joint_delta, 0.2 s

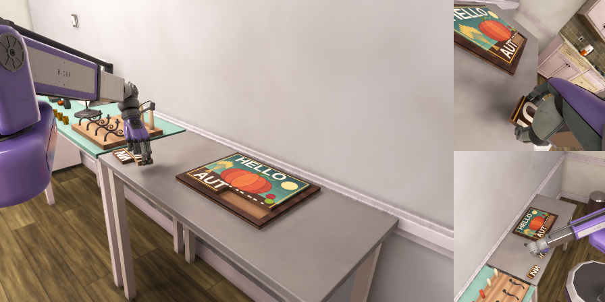R joints -61 71 151 -21 -102 145, 371 413 786, 0 0 -100, 11 -99 0, 52, tips 15 12 122, 23 79 123, 6 79 123, -8 30 72, -16 31 63. Torso joints 692. Base. Camera 230 -632 1258, 36 84 -40, 92 -39 2

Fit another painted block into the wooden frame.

R521509469428553360485t501513499i499492500m500494499r500499497l501499497 B500500500
